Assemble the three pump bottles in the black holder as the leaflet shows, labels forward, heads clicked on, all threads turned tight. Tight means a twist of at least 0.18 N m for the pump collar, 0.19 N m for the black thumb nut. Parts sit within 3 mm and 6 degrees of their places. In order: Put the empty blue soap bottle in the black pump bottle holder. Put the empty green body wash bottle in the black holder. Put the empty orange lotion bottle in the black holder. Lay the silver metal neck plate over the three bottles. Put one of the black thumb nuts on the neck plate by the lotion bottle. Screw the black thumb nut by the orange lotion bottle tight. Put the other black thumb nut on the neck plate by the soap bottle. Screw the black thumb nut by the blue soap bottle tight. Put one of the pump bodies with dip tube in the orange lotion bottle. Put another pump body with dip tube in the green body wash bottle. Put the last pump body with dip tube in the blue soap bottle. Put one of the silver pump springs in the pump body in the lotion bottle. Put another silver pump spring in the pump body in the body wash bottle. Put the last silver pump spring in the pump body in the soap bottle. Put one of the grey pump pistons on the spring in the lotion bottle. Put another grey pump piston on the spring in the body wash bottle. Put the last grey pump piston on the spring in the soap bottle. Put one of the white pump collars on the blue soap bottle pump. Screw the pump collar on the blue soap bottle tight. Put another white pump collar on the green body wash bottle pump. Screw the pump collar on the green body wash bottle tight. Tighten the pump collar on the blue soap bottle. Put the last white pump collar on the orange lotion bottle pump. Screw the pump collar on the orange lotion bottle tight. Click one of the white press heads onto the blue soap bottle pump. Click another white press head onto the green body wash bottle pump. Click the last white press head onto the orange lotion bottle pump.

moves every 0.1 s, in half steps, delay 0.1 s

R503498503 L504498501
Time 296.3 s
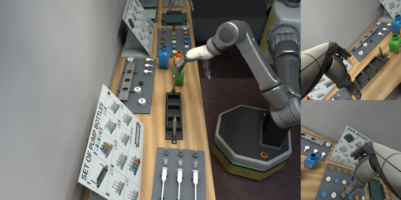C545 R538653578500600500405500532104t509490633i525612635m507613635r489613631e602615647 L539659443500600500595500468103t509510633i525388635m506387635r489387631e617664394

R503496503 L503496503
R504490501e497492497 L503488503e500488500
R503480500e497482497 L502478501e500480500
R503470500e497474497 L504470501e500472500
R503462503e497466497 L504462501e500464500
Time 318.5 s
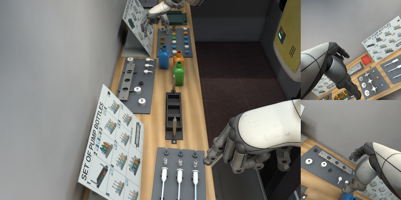C545 R503653513500600500401500510084t510501634i526600636m506603635r489543572e583585578 L538594304500600500600500496073t509510633i516388634m506453580r489456572e626600278

R520568566500508500500t501513501i500500501m500492500r500500497e537514518
R521566568500508500500t500501500i500499500m501500500r501500500
R521568568500508500500i500496500m500501500r500500501
R521568568500508503500t499494499m500503500
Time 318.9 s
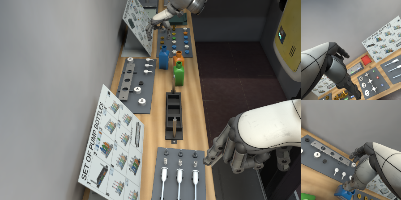C545 R507670529501600500401500517078t511506634i525600636m507599635r490543571e594589583 L537595303500600500600500496073t509510633i516388634m506453580r489456572e626600278

R521568568500508503500
R521566568500508500500
R519562564500508500500
R514546549502506501500
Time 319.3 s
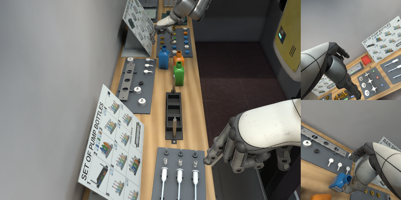C545 R511683542500600500402500522081t511503633i526600636m507600635r489543571e599593585 L538594304500600500600500496073t509510633i516388634m506453580r489456572e626600278

R510530532502504501500
R506514515
hold
R503498500
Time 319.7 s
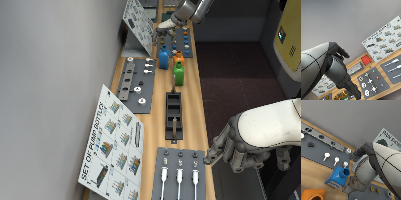C545 R512689548500600501403499524081t511503633i526600636m507600635r489543571e602596586 L537594304500600500600500496073t509510633i516388634m506453580r489456572e626600278

hold
hold
hold
hold
R501498498
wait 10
R502502501
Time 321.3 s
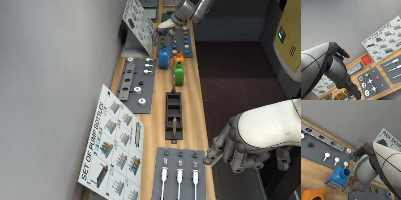C545 R512689548500600501403499524081t511503633i526600636m507600635r489543571e602596586 L537594304500600500600500496073t509510633i516388634m506453580r489456572e626600278

R502516501
R503532500e490516497
R504548501498500499500
R503556500
